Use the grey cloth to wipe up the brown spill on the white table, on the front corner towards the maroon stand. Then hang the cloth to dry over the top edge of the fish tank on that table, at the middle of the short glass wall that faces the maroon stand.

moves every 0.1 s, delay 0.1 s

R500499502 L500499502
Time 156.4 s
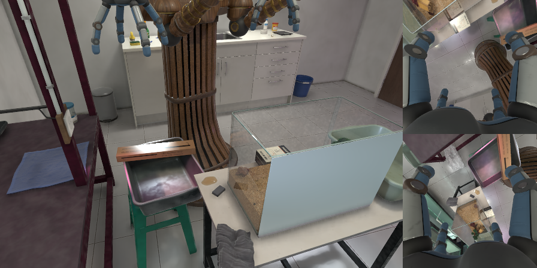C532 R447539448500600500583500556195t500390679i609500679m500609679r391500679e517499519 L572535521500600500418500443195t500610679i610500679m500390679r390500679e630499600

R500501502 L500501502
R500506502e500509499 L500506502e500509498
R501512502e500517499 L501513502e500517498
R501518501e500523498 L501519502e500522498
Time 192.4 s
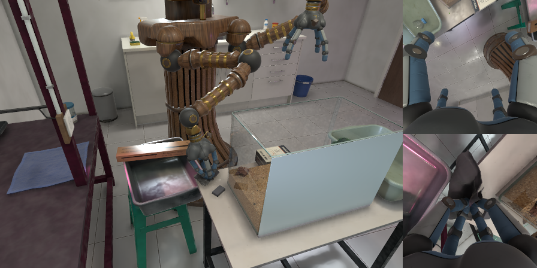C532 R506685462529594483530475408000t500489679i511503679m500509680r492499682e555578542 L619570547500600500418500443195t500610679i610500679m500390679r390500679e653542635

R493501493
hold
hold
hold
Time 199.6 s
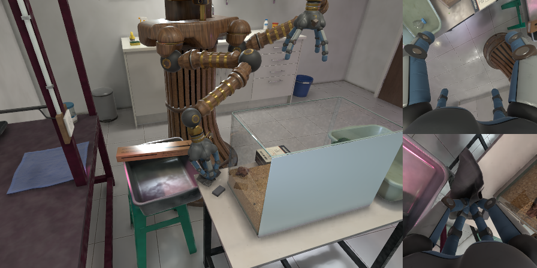C532 R507684461529594483530475408000t500489679i511503679m499509680r492498682e554578541 L619570547500600500418500443195t500610679i610500679m500390679r390500679e653542635

R485479494t500523485i467497476m501465473r538502472e494494491
R488464494t500517489i475497483m501473481r530502480e495483496
R490455492500499501500t500515491i478497486m501476484r526502483e494476498
R492452489500496502500t500516490i476497484m500474482r529502481e493478497
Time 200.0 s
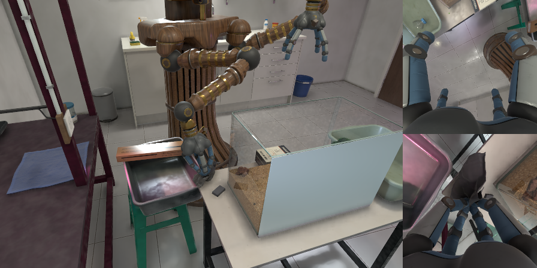C532 R501670458528595483531475408001t500488679i512503679m500509680r491498682e552571539 L619570547500600500418500443195t500610679i610500679m500390679r390500679e653542635

R493454484501492503500t500519488i472497481m500470479r533502477
R493458479501488505500t500522486i468497477m501466475r538502473
R492462476501486506500t500525483i464497473m501462470r541502468
R493464475501485506500t500528481i461497469m501459466r545502464
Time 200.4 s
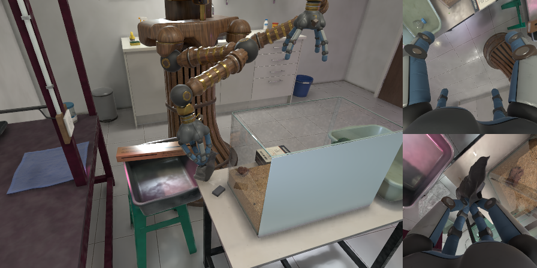C532 R499654451524596488544478413001t500488679i512503679m499509680r491498682e549565537 L619570547500600500418500443195t500610679i610500679m500390679r390500679e653542635

R493464475500485506500t500527481i462497470m501460467r544502465
R493464476500485506500t500522486i468497477m501466475r537502473
R494468479500487506500t500524483i464497473m501462470r541502468
R496477485500490504500t500520487i471497480m501469477r534502476
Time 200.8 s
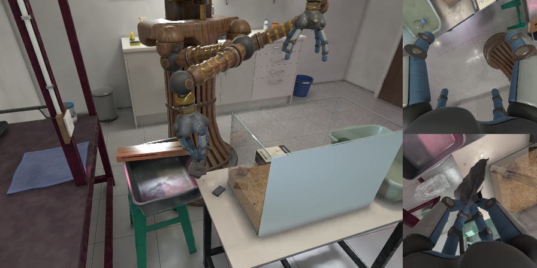C532 R496637440516599494566485427001t500489679i512503679m499509680r491498682e543560530 L619570547500600500418500443195t500610679i610500679m500390679r390500679e653542635

R497486491500494502500t500515491i477497486m501475484r528502483
Ri478497486m501476484r527502483
Rt500515491
hold
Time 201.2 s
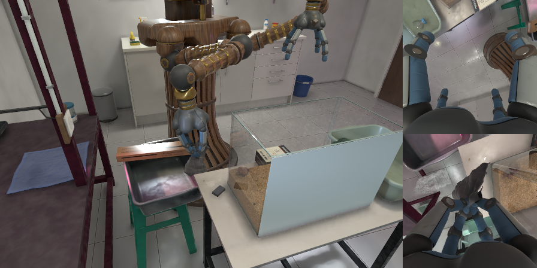C532 R495633437514599495570487430001t500488679i512503679m500509680r491498682e541559528 L619570547500600500418500443195t500610679i610500679m500390679r390500679e653542635

hold
hold
hold
hold
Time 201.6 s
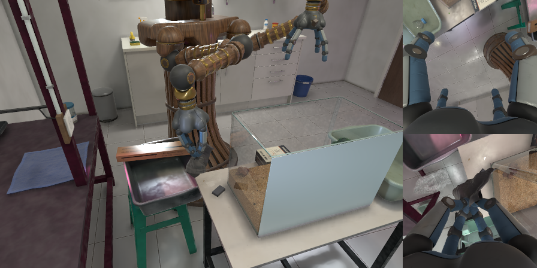C532 R495634437514599495570486430001t500488679i512503679m500509680r491498682e541559529 L619570547500600500418500443195t500610679i610500679m500390679r390500679e653542635

hold
hold
hold
hold
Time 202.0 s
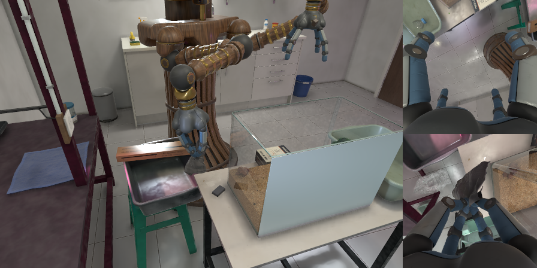C532 R495634437514599495570486430001t500488679i512503679m500509680r491498682e541559529 L619570547500600500418500443195t500610679i610500679m500390679r390500679e653542635

hold
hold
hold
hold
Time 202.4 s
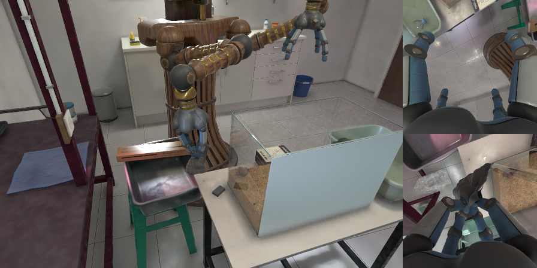C532 R495634437514599495570486430001t500488679i512503679m500509680r491498682e541559529 L619570547500600500418500443195t500610679i610500679m500390679r390500679e653542635

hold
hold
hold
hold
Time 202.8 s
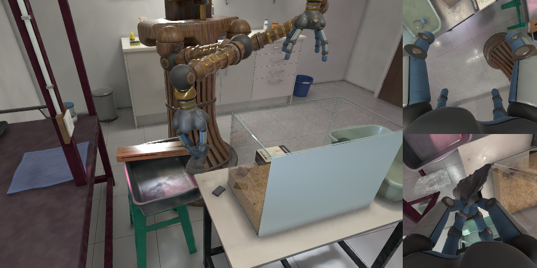C532 R495634437514599495570486430001t500488679i512503679m500509680r491498682e541559529 L619570547500600500418500443195t500610679i610500679m500390679r390500679e653542635

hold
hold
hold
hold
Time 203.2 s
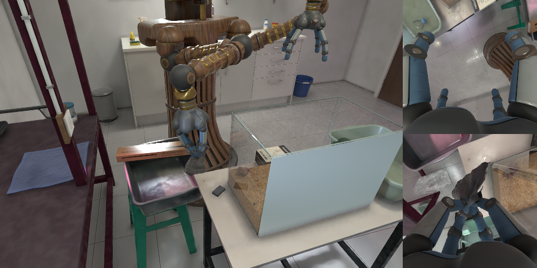C532 R495634437514599495570486430001t500488679i512503679m500509680r491498682e541559529 L619570547500600500418500443195t500610679i610500679m500390679r390500679e653542635

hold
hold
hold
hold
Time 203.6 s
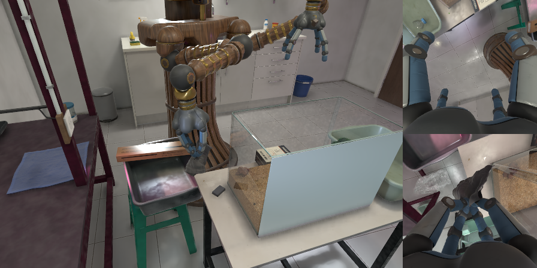C532 R495634437514599495570486430001t500488679i512503679m500509680r491498682e541559529 L619570547500600500418500443195t500610679i610500679m500390679r390500679e653542635

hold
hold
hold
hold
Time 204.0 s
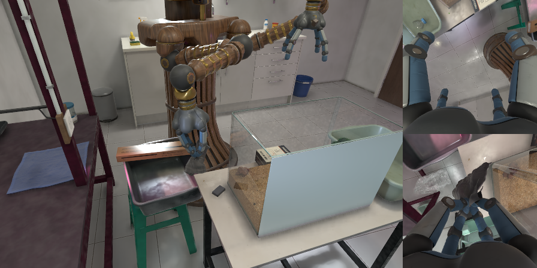C532 R495634437514599495570486430001t500488679i512503679m500509680r491498682e541559529 L619570547500600500418500443195t500610679i610500679m500390679r390500679e653542635

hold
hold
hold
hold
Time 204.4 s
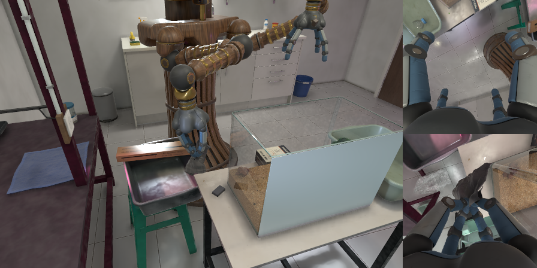C532 R495634437514599495570486430001t500488679i512503679m500509680r491498682e541559529 L619570547500600500418500443195t500610679i610500679m500390679r390500679e653542635

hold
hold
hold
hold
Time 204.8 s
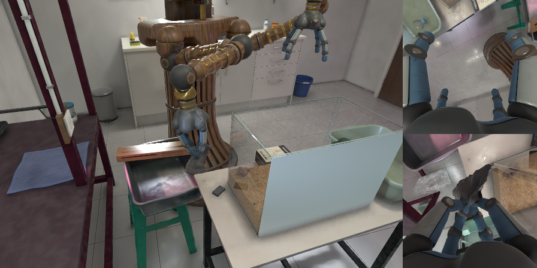C532 R495634437514599495570486430001t500488679i512503679m500509680r491498682e541559529 L619570547500600500418500443195t500610679i610500679m500390679r390500679e653542635

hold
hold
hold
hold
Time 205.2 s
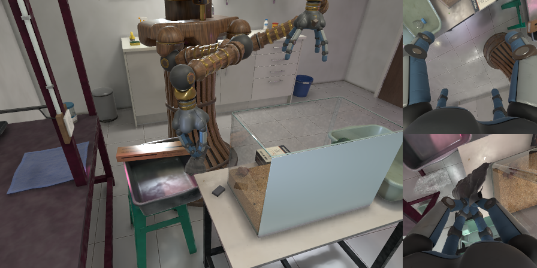C532 R495634437514599495570486430001t500488679i512503679m500509680r491498682e541559529 L619570547500600500418500443195t500610679i610500679m500390679r390500679e653542635

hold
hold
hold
R500503504500502499500
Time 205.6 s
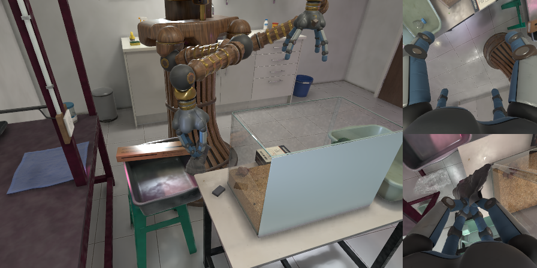C532 R495634437514599495570486430001t500488679i512503679m500509680r491498682e541559529 L619570547500600500418500443195t500610679i610500679m500390679r390500679e653542635

R500509508500504498500
R501518515500508497500
R503525522499512495500
R503531527499515494500
